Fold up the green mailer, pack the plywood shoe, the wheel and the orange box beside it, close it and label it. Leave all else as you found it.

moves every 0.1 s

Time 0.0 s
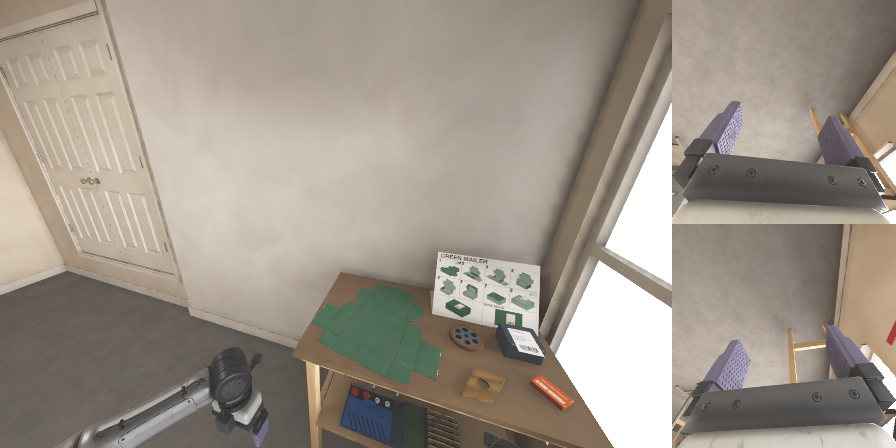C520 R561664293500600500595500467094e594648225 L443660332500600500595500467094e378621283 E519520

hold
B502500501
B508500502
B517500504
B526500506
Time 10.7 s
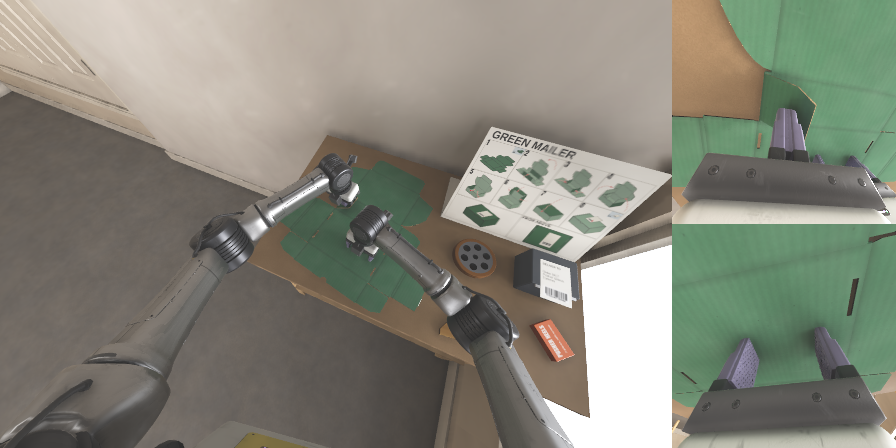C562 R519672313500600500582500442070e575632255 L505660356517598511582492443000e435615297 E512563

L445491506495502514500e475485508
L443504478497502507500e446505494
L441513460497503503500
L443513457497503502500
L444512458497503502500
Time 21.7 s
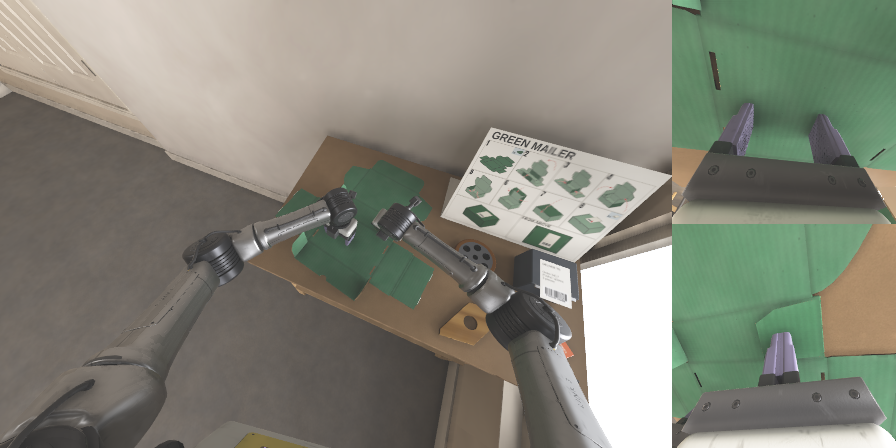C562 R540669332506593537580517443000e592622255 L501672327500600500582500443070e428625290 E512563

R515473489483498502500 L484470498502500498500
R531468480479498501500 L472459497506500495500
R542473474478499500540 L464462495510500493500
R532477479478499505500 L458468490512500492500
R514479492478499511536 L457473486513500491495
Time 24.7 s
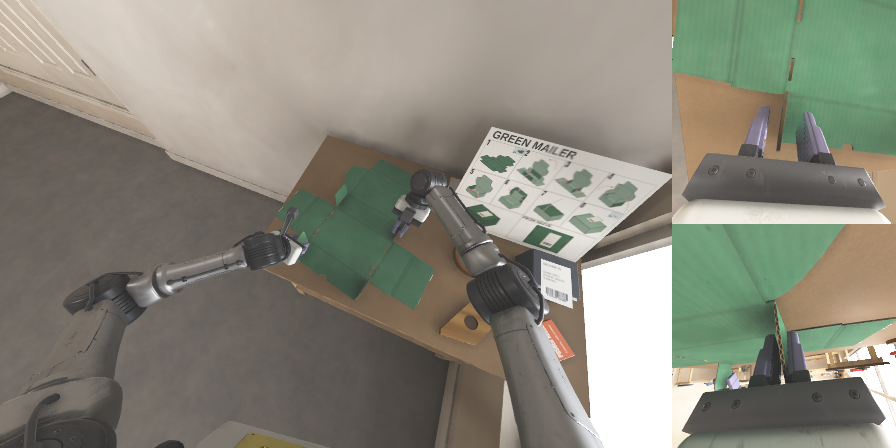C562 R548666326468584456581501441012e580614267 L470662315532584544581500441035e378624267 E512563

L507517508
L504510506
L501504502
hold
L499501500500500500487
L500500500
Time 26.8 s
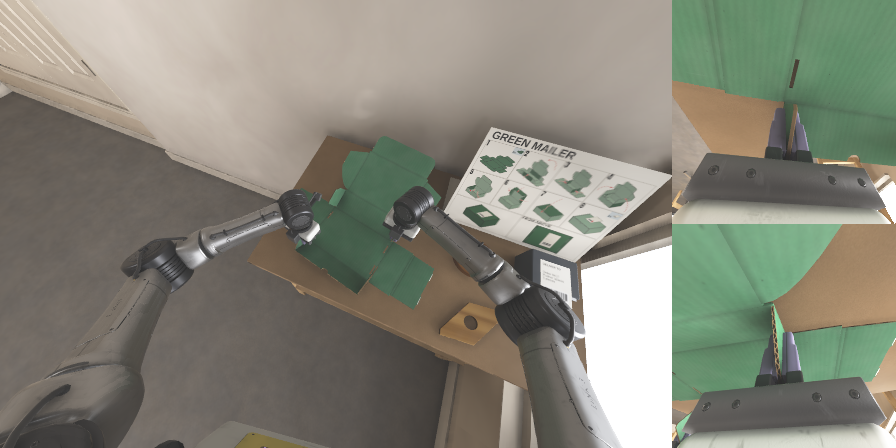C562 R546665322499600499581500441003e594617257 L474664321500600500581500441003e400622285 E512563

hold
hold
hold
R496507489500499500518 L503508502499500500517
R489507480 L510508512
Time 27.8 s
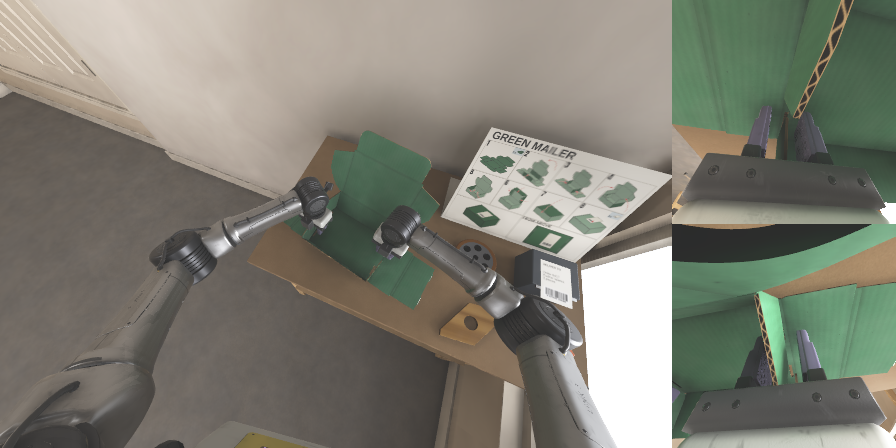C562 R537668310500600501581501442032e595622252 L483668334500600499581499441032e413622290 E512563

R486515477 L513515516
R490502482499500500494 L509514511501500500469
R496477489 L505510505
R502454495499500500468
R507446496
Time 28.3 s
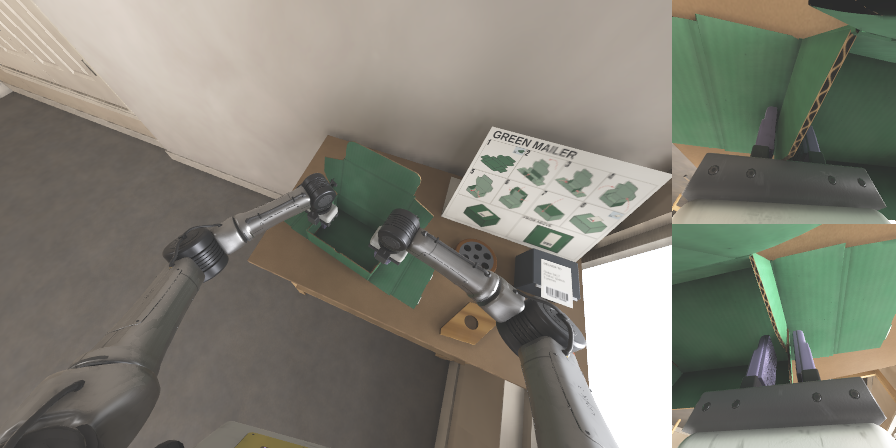C562 R534658304500600501581500442019e596622252 L487671338501600500581500441016e419621292 E512563

R517459489e520482499 L500507499
R531481478
R542501470499499500500
R544514467499497500500
R542519469500496500500
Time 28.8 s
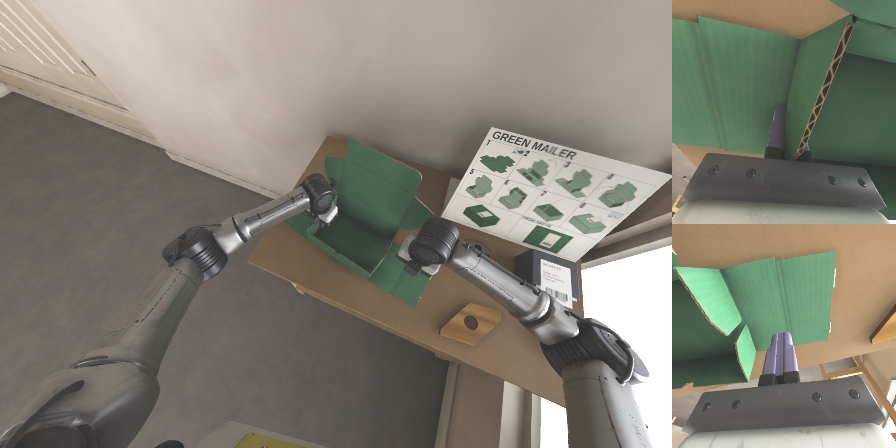C562 R551653292500600500583500444000e611616242 L487670338501600501581500442003e419621291 E512563

R542522469500496500500
R542522470499496500500
R542523470499496500500
R533518476500497500500
R517509487
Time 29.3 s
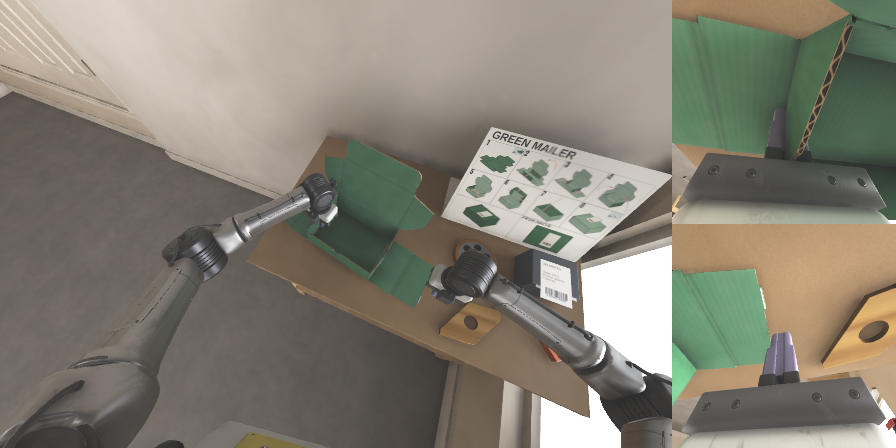C562 R570663278500600500586500449000e626613220 L487670338501600501581500442003e419621292 E512563

R504502497
hold
hold
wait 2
R500500497
hold
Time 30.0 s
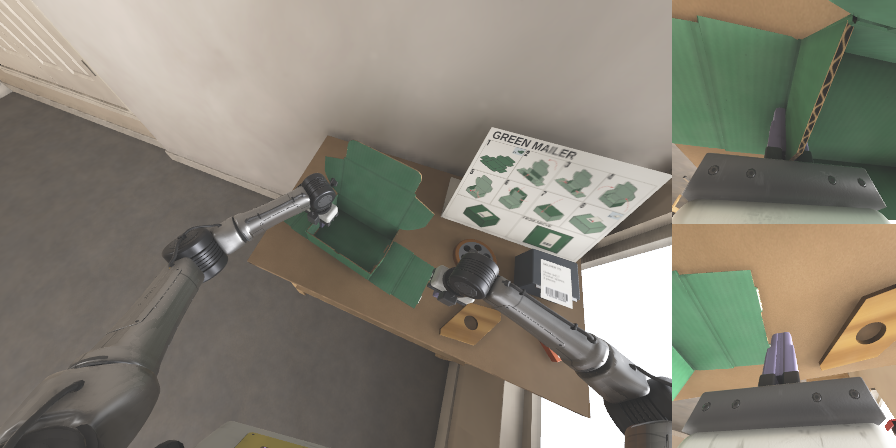C562 R570663278500600500586500449000e627612219 L487670338501600501581500442003e419621291 E512563

hold
hold
R499509501
R498518502
R498523502
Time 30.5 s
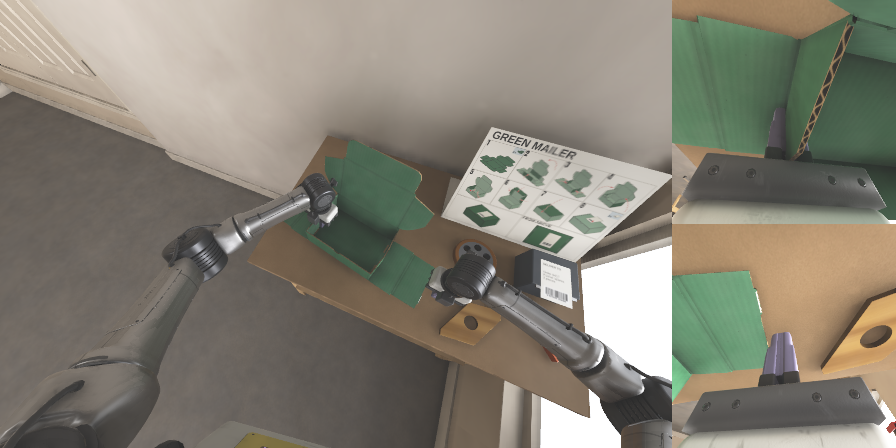C562 R570666278500600500586500449000e626614219 L487670338501600501581500442003e419621291 E512563

R497521503
R494513505e494505508
R491505507
R492501506
R494500503501500499500
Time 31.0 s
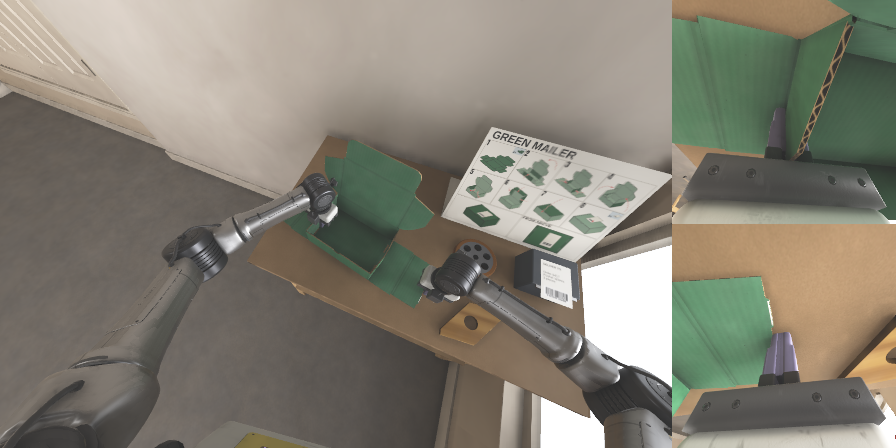C562 R567672281500600500586500449000e623617222 L487670338501600501581500442003e419621291 E512563

R496497502506500497500
R496492502512500495500
R495487502515500493500
R493483503515499493500
R489479506512499499500
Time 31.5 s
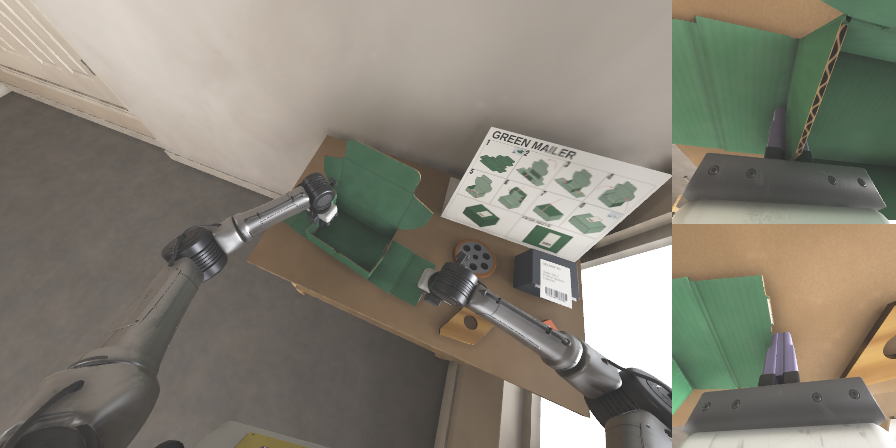C562 R566668282511598517585499448000e623617221 L487670339501600501581500441003e419621292 E512563

R486477508509499507500
R482480511503500513500
R479485512498502516514
R481491511496502516500
R486496507495501513500
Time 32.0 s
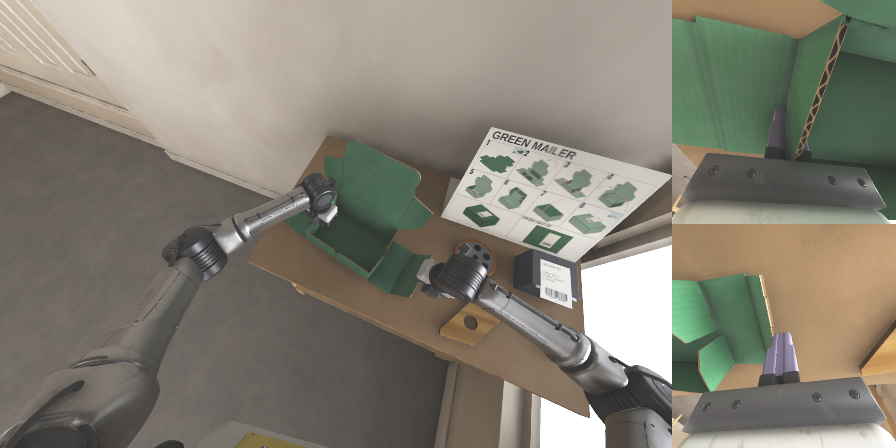C562 R559659287495597522583516446000e623616223 L487670339501600501581500441003e419621291 E512563

R492497504494501511500
R493498503495501511517
R493497504500500512500
R492496504506500512520
R490491506507500511500
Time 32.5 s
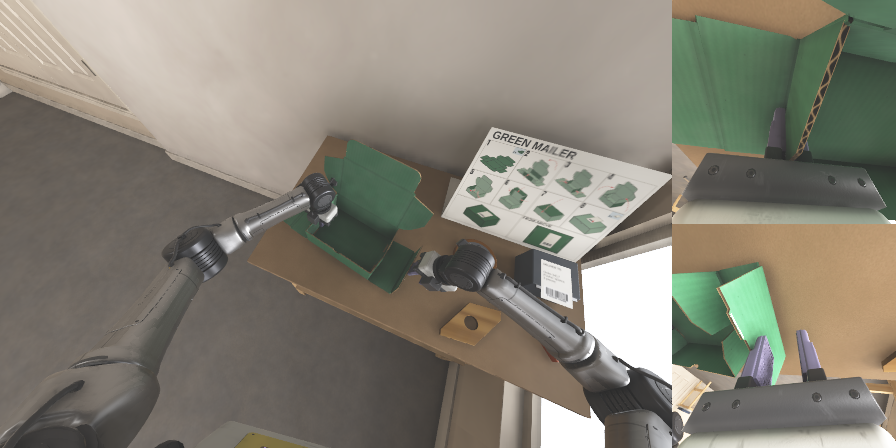C562 R555657289475595518578530445032e623616221 L487670339501600501581500441003e419621291 E512563

R487487507505500508520
R482485512503500504500
R476486515501500501514e486503525
R470491520
R466499523
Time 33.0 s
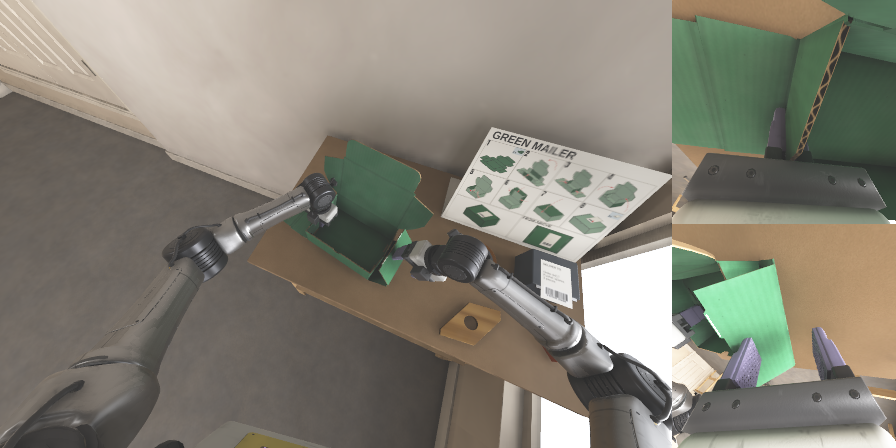C562 R545650297467591524574541447064e618618229 L487671339501600501581500441003e419621291 E512563

R463508526
R463514526499500499490
R473520518496500494500
R485523509492500488477
R497523501489500484500
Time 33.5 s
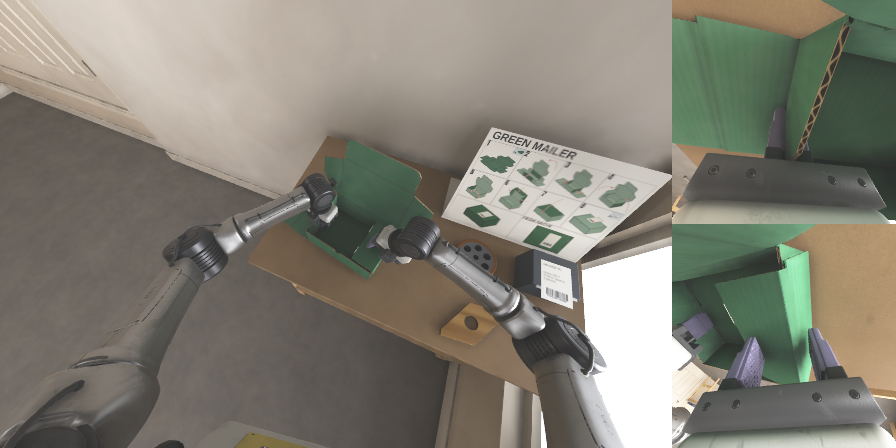C562 R530656308472594521576535445056e602624245 L487671339501600501581500441003e419621291 E512563

R503521497488500483478
R504521496489500484500
R503521496490500486490
R503517495494501491481
R504515494
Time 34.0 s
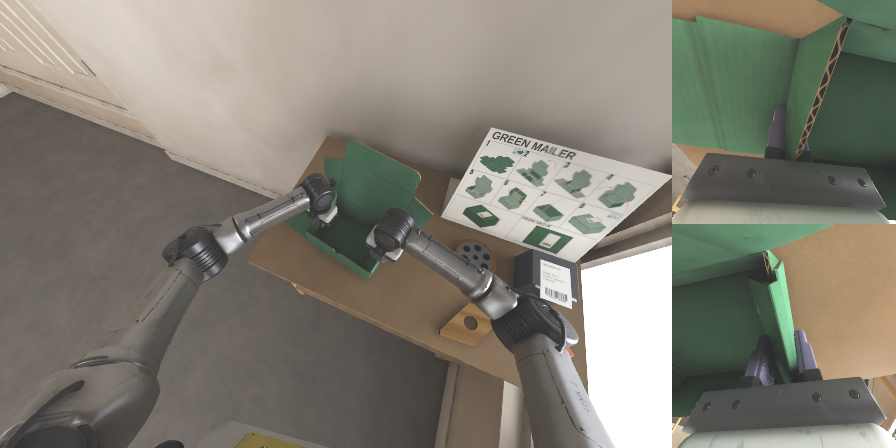C562 R532664307500600500581500442025e594622253 L486671338501600501581500441003e419621291 E512563

R505514493
R505514493500500500490
R505513493499500500490
R504513494499501500490
R503517494e502502497
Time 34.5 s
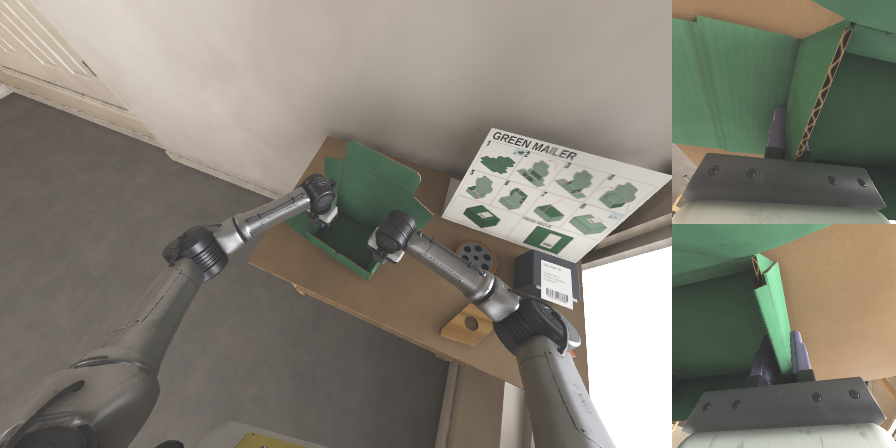C562 R533665306499600501581501442017e595622252 L487671338500600501581500442003e419621291 E512563

R503521495e500504497
R502525495499500499500
R502525495499500499493
R501522495
hold
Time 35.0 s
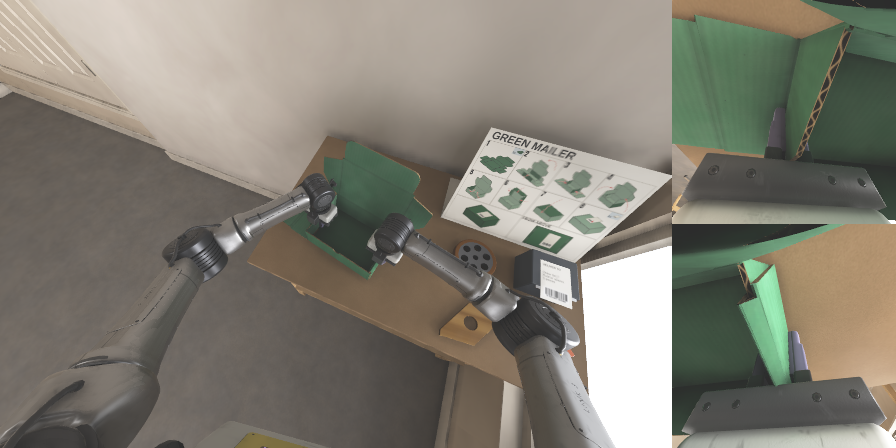C562 R533669306500600500581500442014e595623252 L486671338500600500581500441003e419621291 E512563

R501520495
R500519496501500501492
R501513495
R500506496501500501497
R500505496
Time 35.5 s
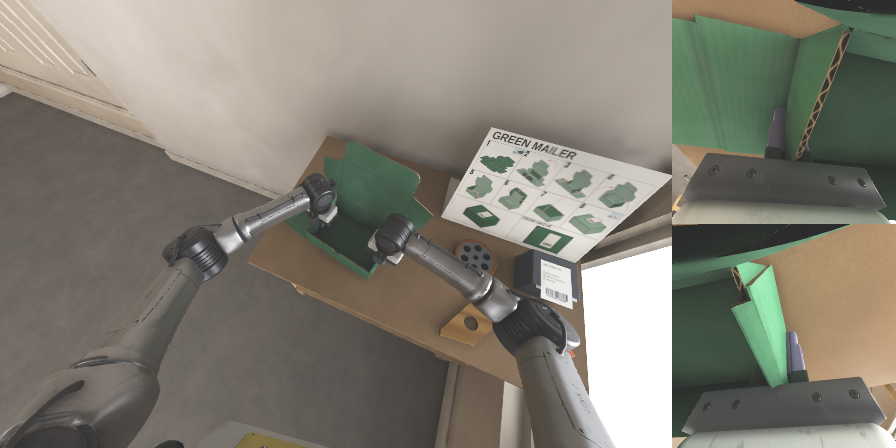C562 R533669306500600500581499442009e595623252 L487671338500600500581500441003e419621291 E512563

hold
hold
hold
hold
hold
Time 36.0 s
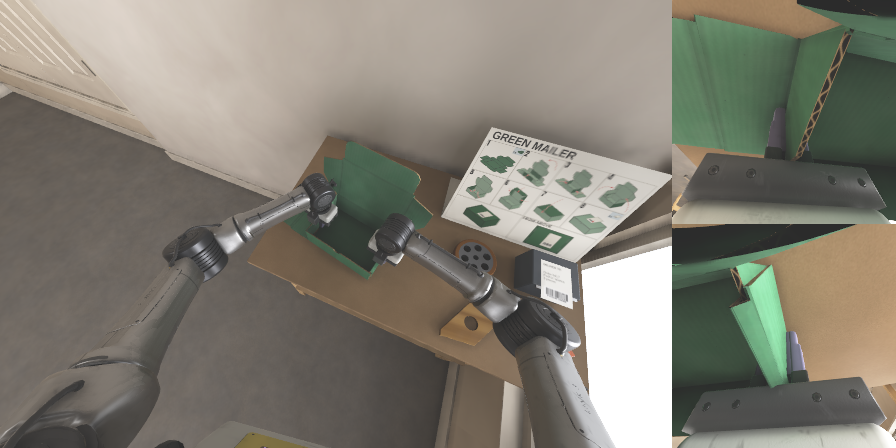C562 R533669306500600500581500442010e595623252 L487671338500600500581500441003e419621291 E512563

R500507496
R499513496
R499518496
R499522496
R499523496
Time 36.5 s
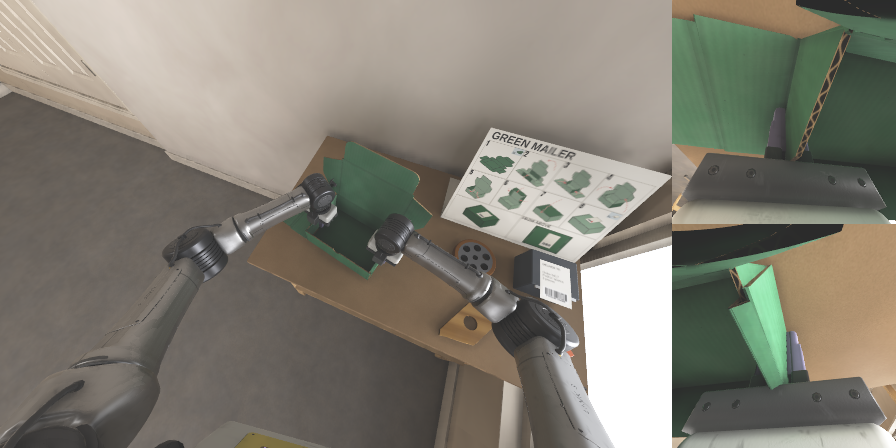C562 R533669306500600500581500442010e595623251 L486671338500600500581500441003e419621291 E512563

R499521496
R499520496
R499519496
hold
hold
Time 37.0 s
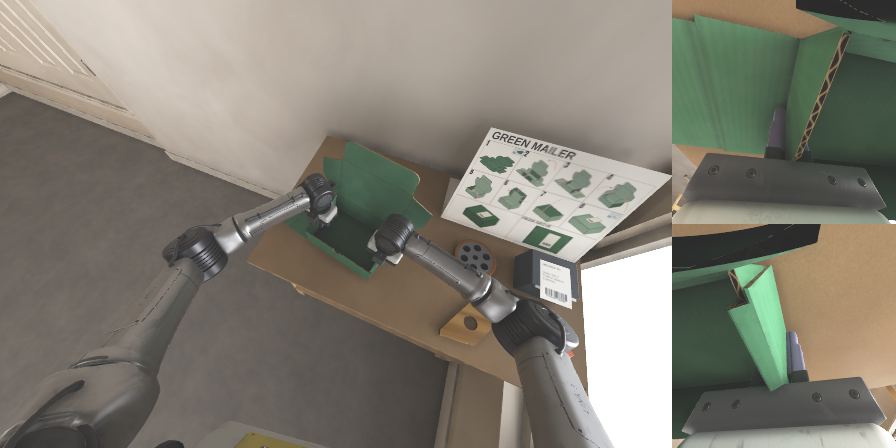C562 R533669306500600500581500442010e594623251 L486671338500600500581500441003e419621291 E512563

hold
hold
R499514497500500500503
R499508497
R499502498
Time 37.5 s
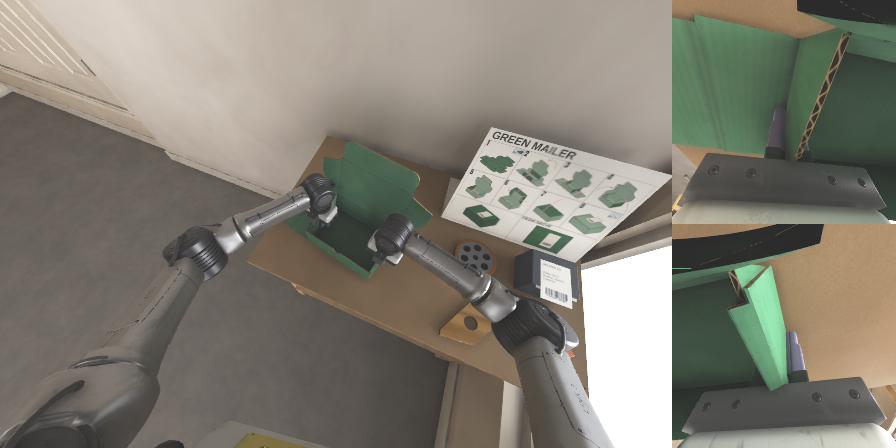C562 R533669306501600500581499442009e594623252 L486671338500600500581500441003e419621291 E512563

R499497498501500501497
R499497498501500501497
hold
hold
hold
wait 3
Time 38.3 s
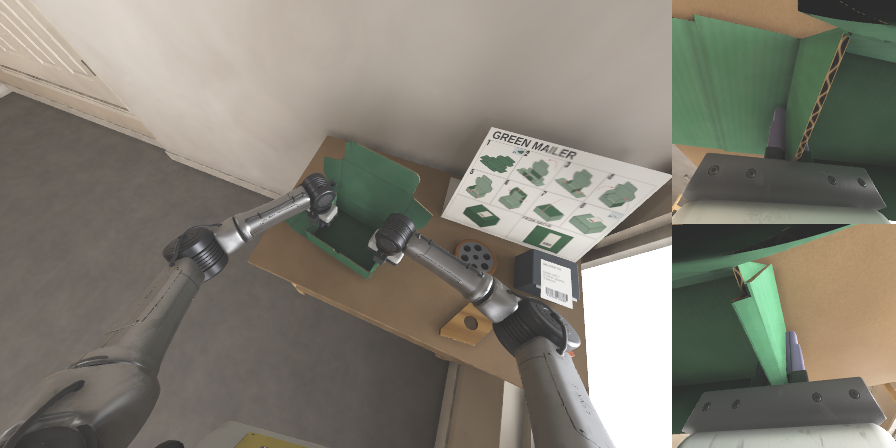C562 R533668306500600500581500442009e595623252 L487671338500600500581500441003e419621291 E512563

R499506499
R499511499
R499516499
R499520499
R499520499
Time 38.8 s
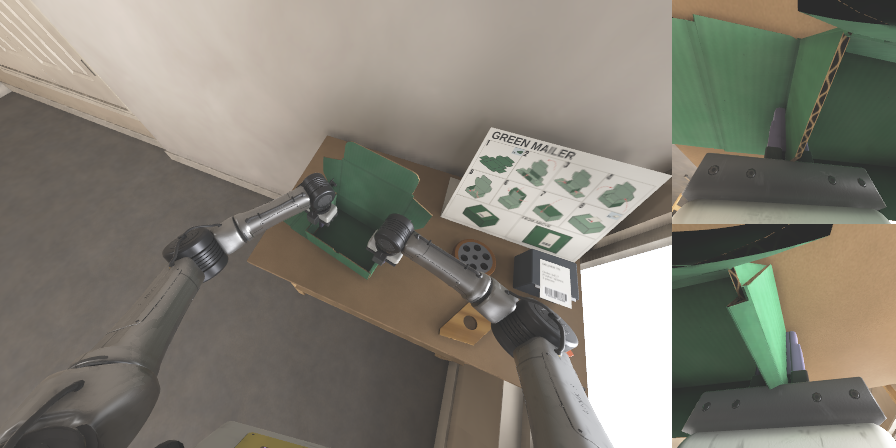C562 R533669306500600500581500442010e594623251 L486671339500600500581500441003e419621291 E512563

R499520499
hold
R499518499
R499512498
R499506498
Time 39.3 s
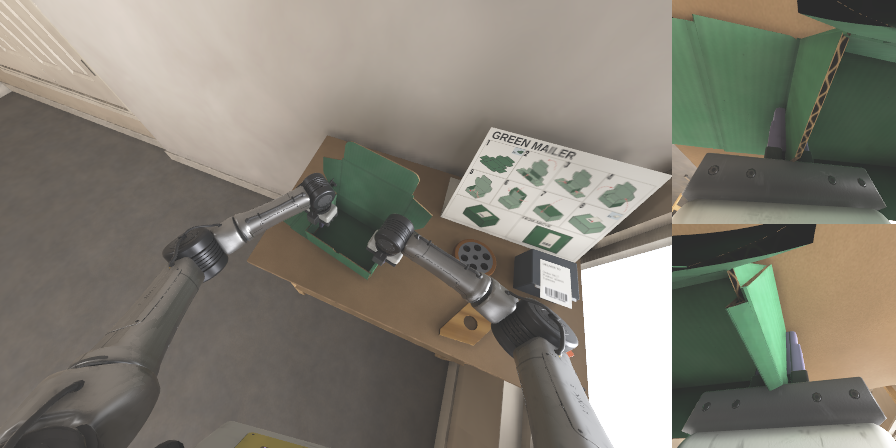C562 R533669306500600500581500442009e594624251 L487671338500600500581500441003e419621291 E512563

R499505499
R499505499
R499505499
hold
L499500499
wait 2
L500501499
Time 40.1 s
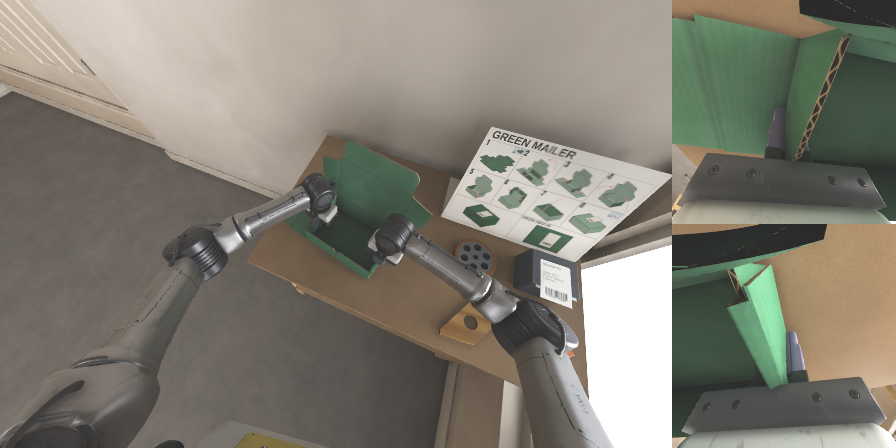C562 R533669306500600500581500442009e595624251 L486671339500600500581500441003e419621292 E512563

L500501499500500500510
L500501499500500500507
hold
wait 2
R499508499
R499512498
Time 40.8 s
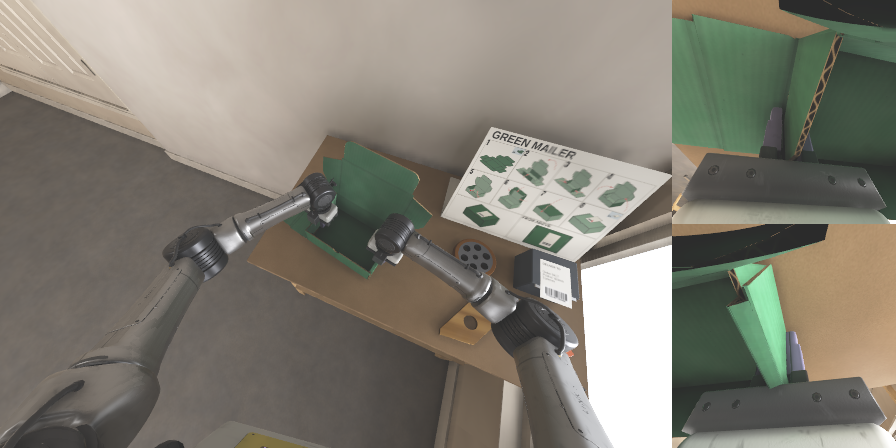C562 R533669306500600500581500442009e594624251 L487670338500600500581500441009e419621292 E512563

R499515498
R499519498
R499520498
hold
R499520498
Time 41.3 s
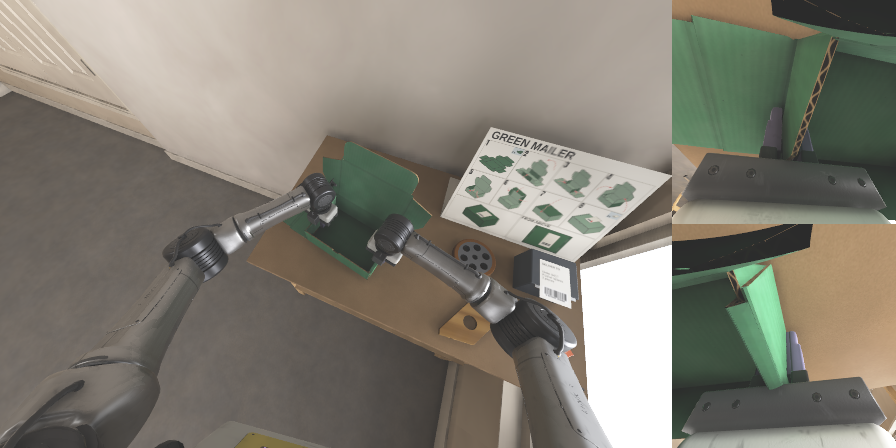C562 R533670306500600500581500442010e594624251 L487671338500600500581500441009e419621292 E512563

hold
R499514498
R499507498
R499504498
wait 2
R499507498500500500504
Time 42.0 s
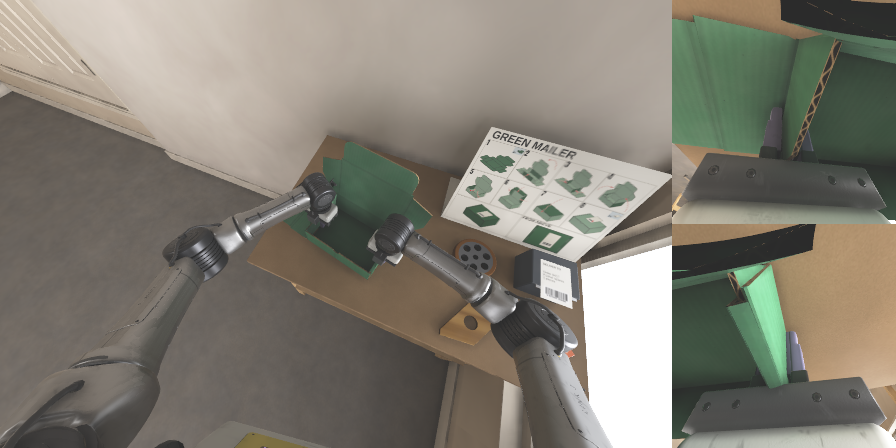C562 R533669306500600500581500442010e594624251 L487670338500600500581500441009e419621292 E512563

R499510498
hold
R499511498
R499515498
R499519497500500500497
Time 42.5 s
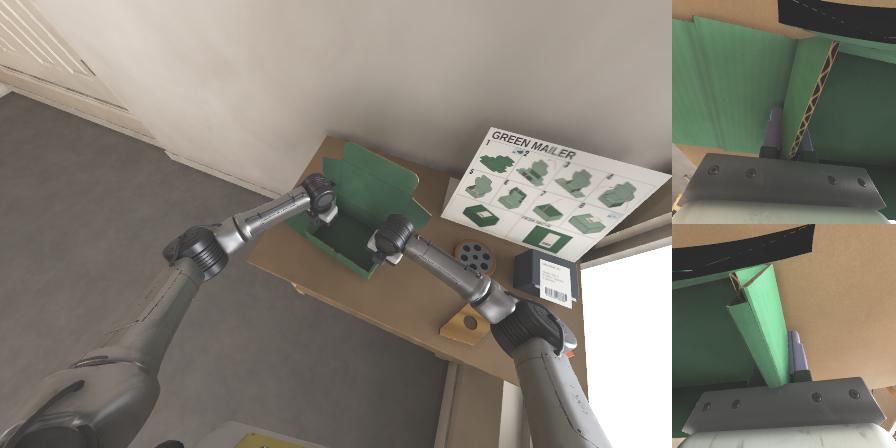C562 R533670306499600501581501442014e594624251 L487671338500600500581500441009e419621292 E512563

hold
R500520497
hold
R500521497
hold
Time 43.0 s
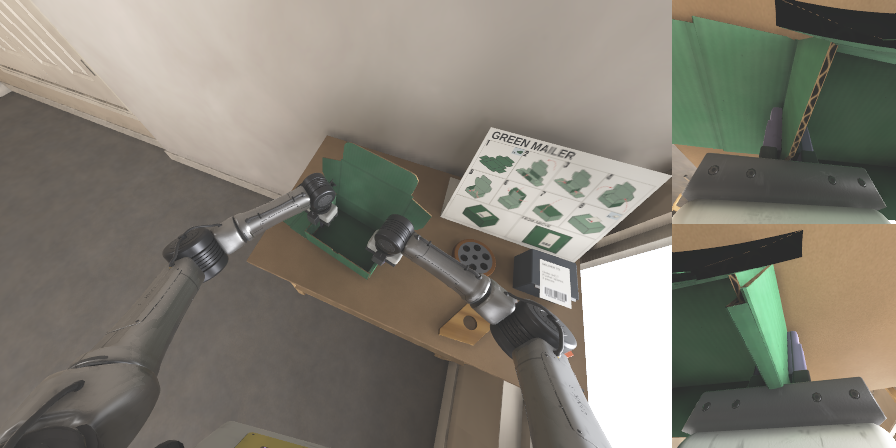C562 R533670306499600501581502442012e594624251 L487671338500600500581500441009e419621291 E512563

hold
hold
R500520497499500499495 L498502499500500500491
R500511497 L498503500
R501502496 L498505500
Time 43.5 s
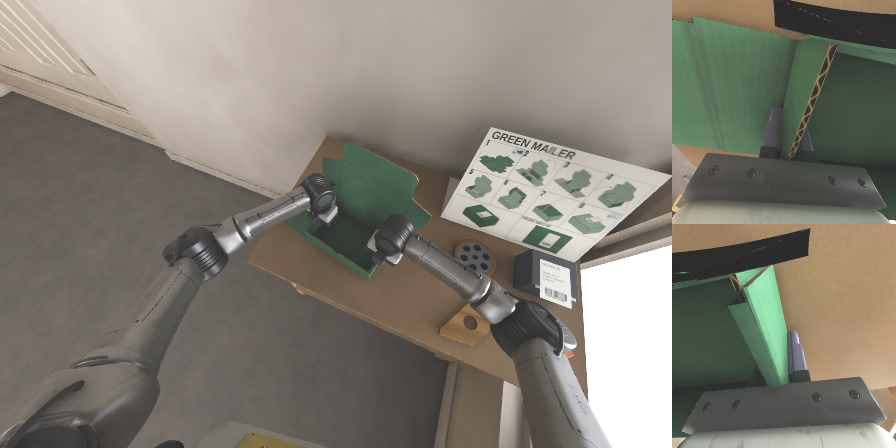C562 R533669306499600501581501442012e594624251 L487671339501600501581500441010e419621291 E512563

R505501491500499499500 L501505492499498501500
R510502485500497500500 L506505481498496501500
R516502479500494500500 L511505470499494500500
R520502475500493500500 L513505464499494500500
R521502474500493500500 L514505462499493500500
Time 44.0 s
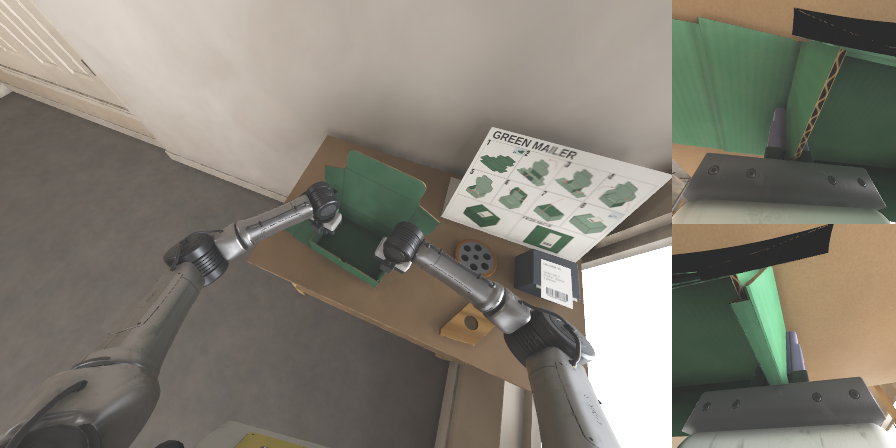C562 R539669299500600500585500447009e601624246 L490670330500600501585500447003e419624289 E512563

R522502474500493500500e526493480 L515505461499493500500
R522502474500492500500 L515505461499493500500
R521502475500493500500 L514505462499493500500
R517502478500494500500 L512505467499494500500
R514503482500495500500 L510505473499495500523
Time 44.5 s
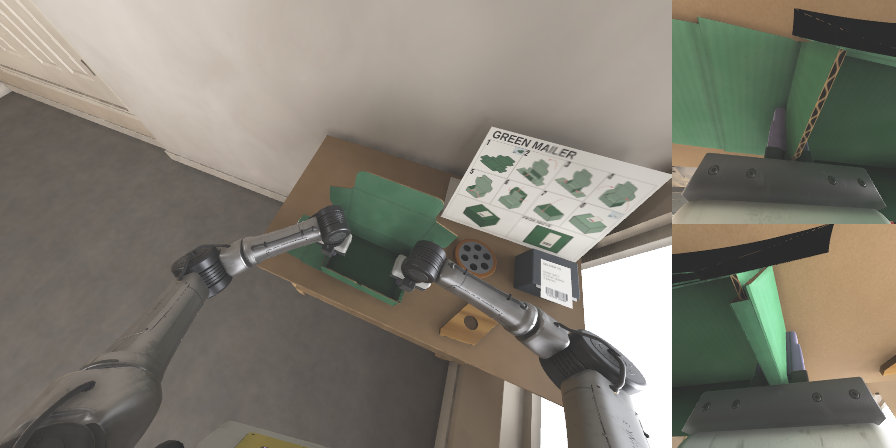C562 R549669287499600500590501457009e613620236 L497670312500600501590500457003e420631284 E512563

R508504489 L506505483
R504506494
hold
L500501497
L499483498
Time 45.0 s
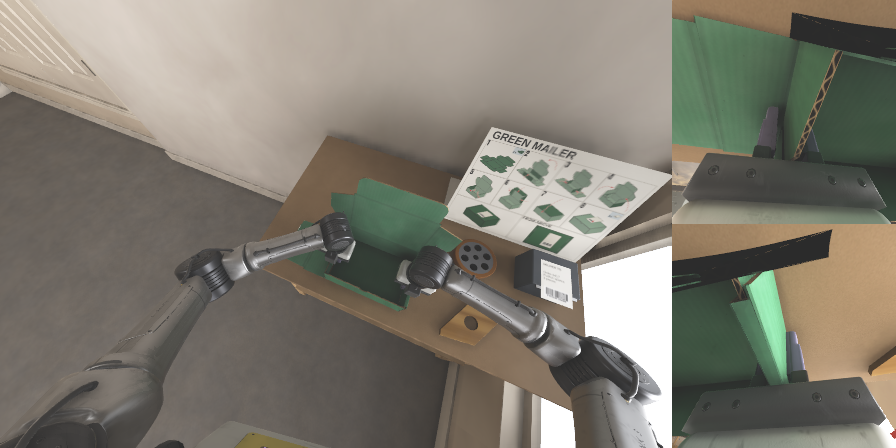C562 R551669285499600500591501459009e615620233 L499670308500600500591500459022e421632283 E512563

L498462499499500500478e498485514
L493450503e491470524
L485455506e482460527
L471474511e470468516
L458494517500501500500
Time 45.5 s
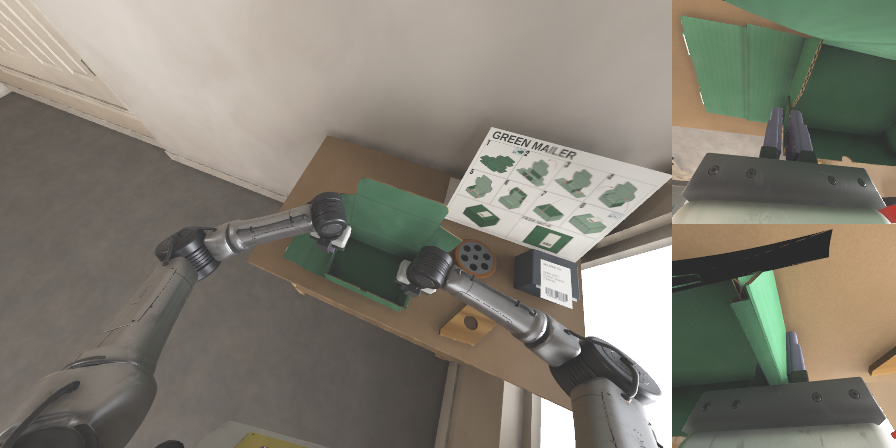C562 R551669285499600500591501459009e615620233 L493651311500600500591500459005e414619292 E512563

L452510519500502500500
L453517520500503500500
L454522519500503500500
L454522519500504500500
L454522519500504501500
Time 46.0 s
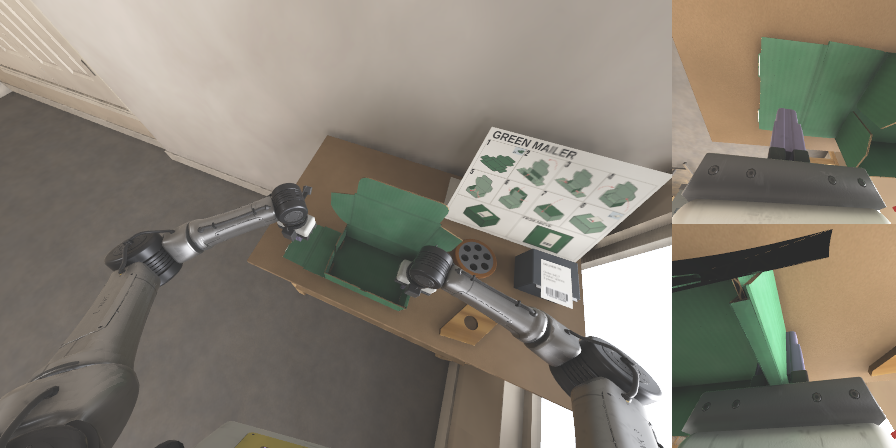C562 R551669285499600500591501459009e615620233 L469659321501600500589499454000e395616286 E512563

L458520517500504501500
L473513510
L489505504
hold
hold
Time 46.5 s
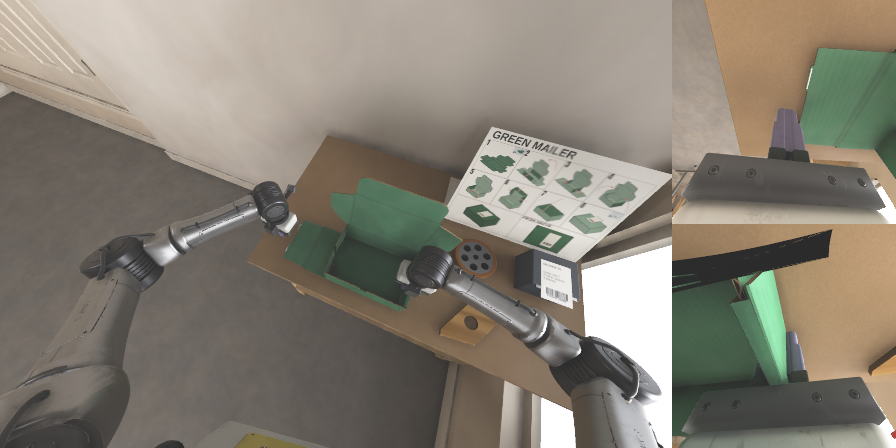C562 R551669285499600500591501459009e615620233 L457664327500600500587500451000e388614283 E512563

hold
hold
L500501497
L501501496
hold
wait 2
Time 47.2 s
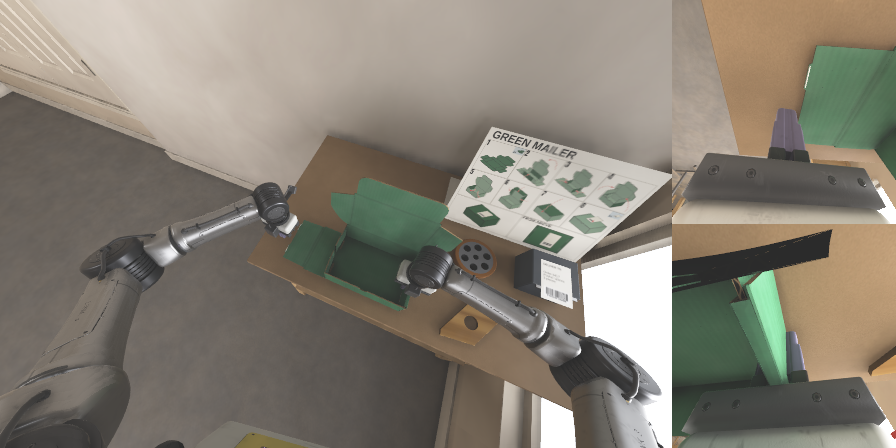C562 R551669285499600500591501459009e615620233 L457665326500600500587500451000e388615283 E512563

L500508500
L501516501
L502520501499500500500
L503518500
L506511498
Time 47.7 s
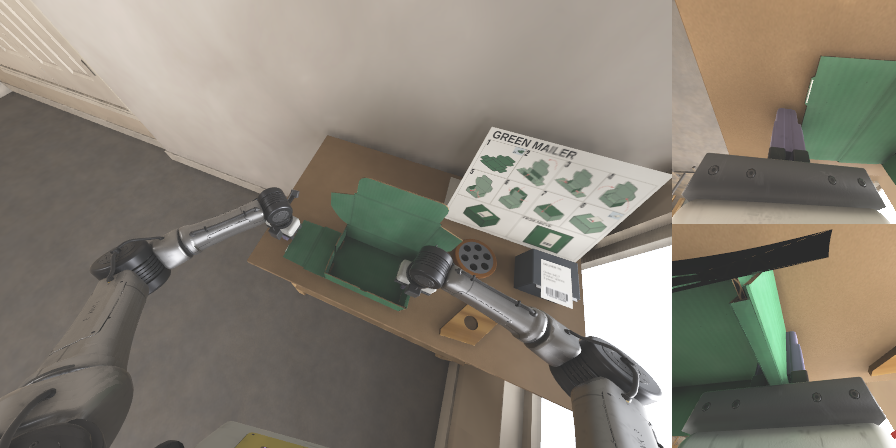C562 R551669285499600500591501459009e615620233 L459672327500600499587500451000e390617282 E512563

L510504495500501499500
L510501494
L506501495501500499500
L504497497506500497500e493497497
L504493497511500494500
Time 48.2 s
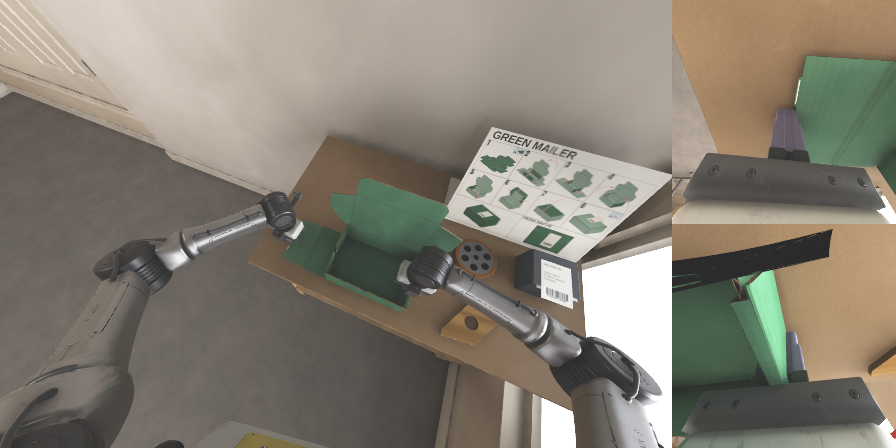C562 R551669285499600500591501459009e615620233 L461671326502600505587500451000e391618282 E512563

L505488496514501491500
L507484495513501490500
L511479494507500489500
L515478492499500489500
L520480490490499491500
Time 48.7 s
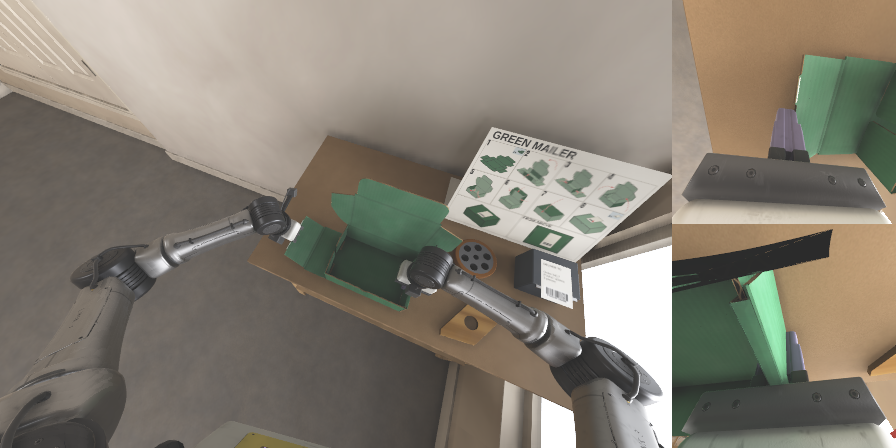C562 R551669285499600500591501459009e615620233 L464663324517597518587494452000e384616278 E512563

L522485489485499494514
L519491490484499496500
L514496492486499498500
L509497494488499499500
L508498495489499499525
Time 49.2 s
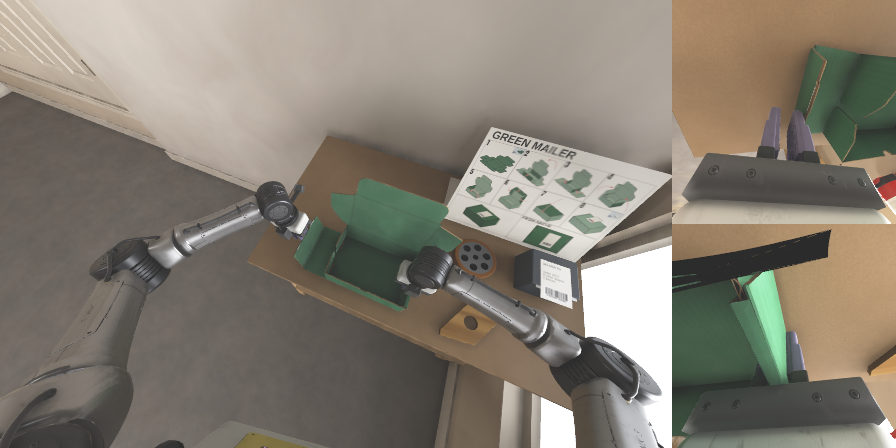C562 R551669285499600500591501459009e615620233 L472658320523597494588477458017e390617283 E512563

L508497495490499494500
L508495495492500489521
L510492494494500488500
L513488492496500491519
L520485490
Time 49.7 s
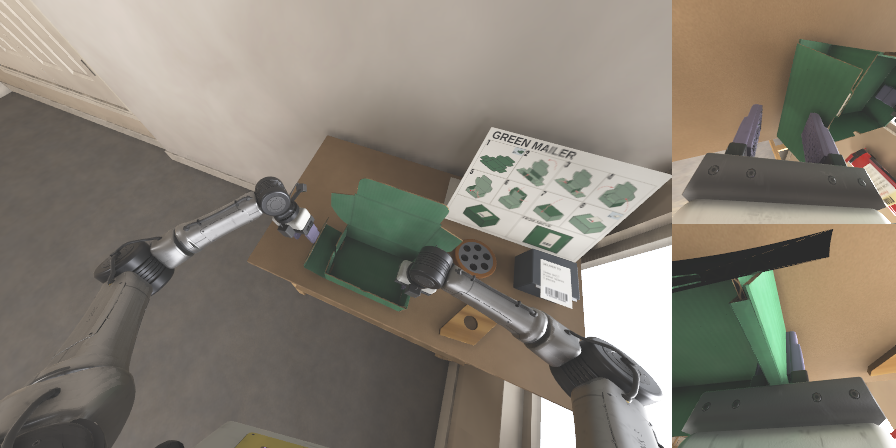C562 R551669285499600500591501459009e615620233 L478654318537591483583459463055e391618282 E512563

L526485487499500499513
L534491484
L538498482
L542507480
L542514480501500501490
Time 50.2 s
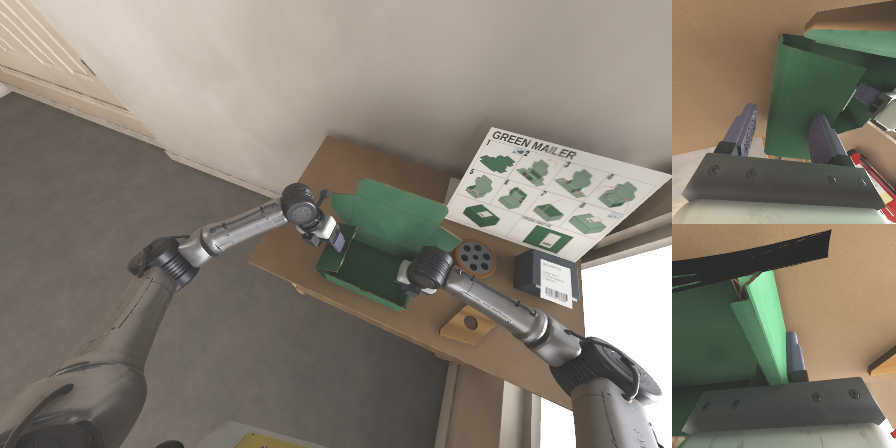C562 R551669285500600500591501459009e615620233 L494651310537591483583459463064e403622286 E512563

L531521485503500507500
L516524492506501514478
L503523497507501517500e521496510
L497520500508500518466
L493519502508500518500
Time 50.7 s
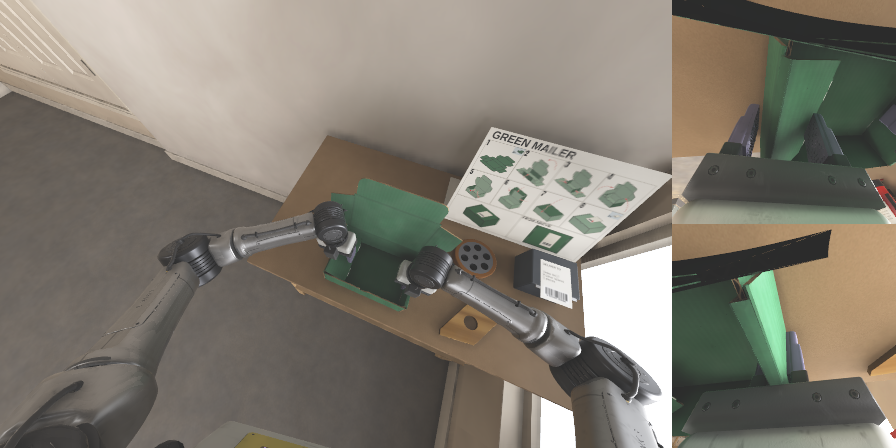C562 R551669285500600500591501459009e615620233 L502661307517598492590482460057e416623289 E512563

L492518502508500517460
L491513502505500512464
L492507502
L492504503
L492503503
